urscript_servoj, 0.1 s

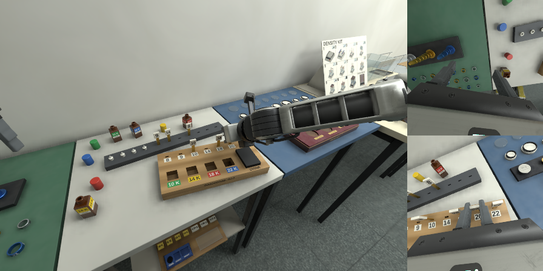R joints 105 36 -123 109 -138 47 86, 553 -112 894, 70 18 -70, 25 -97 1, 19. L joints 133 75 -122 95 -79 98 17, 402 438 1002, 0 0 -100, 0 -100 0, 85. Torso joints 356. Base. Camera 126 -3 1240, 78 -3 -63, -4 -100 0
servoj([1.8365, 0.6249, -2.1427, 1.9043, -2.4127, 0.8218, 1.4980]) # right
rq_move(211) # right
servoj([2.3145, 1.3124, -2.1298, 1.6562, -1.3806, 1.7189, 0.3049]) # left
rq_move(58) # left
set_torso([0.356])
set_base([0.000, 0.000, 0.0000])

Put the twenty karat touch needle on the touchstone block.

rq_move(176) # right
set_base([0.000, 0.000, 0.0001])
